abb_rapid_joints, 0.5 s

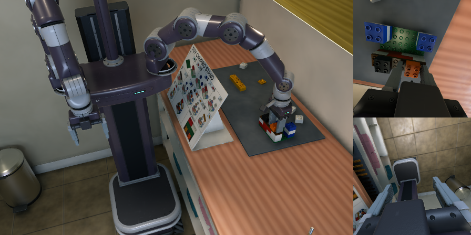R joints -11 3 25 125 0 27 11, 323 -134 224, 0 0 -100, 0 -100 0, 94. L joints 54 53 25 62 0 40 39, 350 589 78, 1 0 -100, 100 6 1, 43. Torso joints 827. Base. Camera 1152 -14 975, -73 17 -66, 27 96 -6
T_ROB_R: MoveAbsJ [-11.4,3.1,24.9,125.1,0.0,27.0,11.4], vmax, fine, tool0;
T_ROB_R: g_MoveTo 94.0;
T_ROB_L: MoveAbsJ [54.1,52.6,25.5,61.5,0.4,39.9,39.1], vmax, fine, tool0;
T_ROB_L: g_MoveTo 43.3;
Set_torso [827.3];
Set_base [0.0,0.0,0.0];

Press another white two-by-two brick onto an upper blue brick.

T_ROB_R: MoveAbsJ [-11.3,3.0,24.9,125.1,0.1,26.9,11.3], vmax, fine, tool0;
T_ROB_L: MoveAbsJ [54.4,50.2,25.2,62.8,0.8,41.2,38.6], vmax, fine, tool0;
Set_base [0.0,-0.1,0.0];
